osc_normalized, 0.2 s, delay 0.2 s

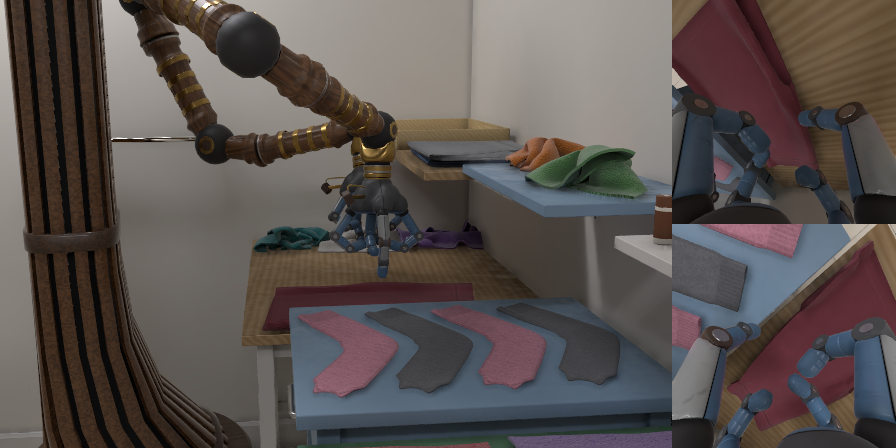R 526 -440 871, -5 -11 -99, 10 99 -12, 61, tips 0 -60 185, 34 0 132, 0 21 150, -34 0 133. L 582 -214 868, -4 -34 -94, -12 93 -34, 67, tips 0 41 177, 34 0 132, 0 -45 179, -34 0 132. Camera 45 -1943 1282, 25 95 -20, 97 -26 -1

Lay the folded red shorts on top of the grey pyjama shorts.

[-0.004, 0.009, -0.019, -0.006, 0.046, 0.210, 0.44, 0.000, 0.023, -0.008, 0.000, 0.000, 0.000, 0.000, 0.007, 0.015, 0.000, 0.000, 0.000, 0.000, 0.003, -0.022, 0.005, 0.078, 0.181, 0.32, 0.000, 0.000, 0.000, 0.000, 0.000, 0.000, 0.000, 0.000, 0.000, 0.000, 0.000, 0.000]
